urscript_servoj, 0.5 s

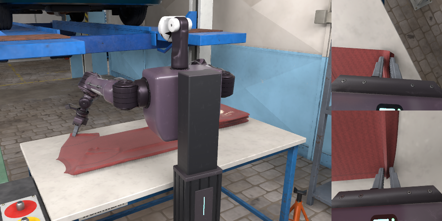R joints 96 13 -125 54 -65 24 -143, 625 -167 14, 0 0 -100, 99 13 0, 13. L joints 92 19 -128 40 -65 6 2, 680 362 17, 17 35 -92, 91 -42 1, 15. Torso joints 696. Base. Camera -1063 557 681, 87 -39 -30, -41 -91 0
servoj([1.6705, 0.2311, -2.1757, 0.9340, -1.1314, 0.4108, -2.5027]) # right
rq_move(225) # right
servoj([1.5991, 0.3252, -2.2387, 0.6909, -1.1382, 0.1082, 0.0413]) # left
rq_move(220) # left
set_torso([0.696])
set_base([0.000, 0.000, 0.0000])

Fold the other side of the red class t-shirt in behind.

servoj([1.6733, 0.2591, -2.1654, 0.9855, -1.1262, 0.3841, -2.4847]) # right
rq_move(239) # right
servoj([1.6077, 0.3553, -2.2332, 0.7465, -1.1395, 0.0840, 0.0546]) # left
rq_move(240) # left
set_base([0.000, 0.000, -0.0001])
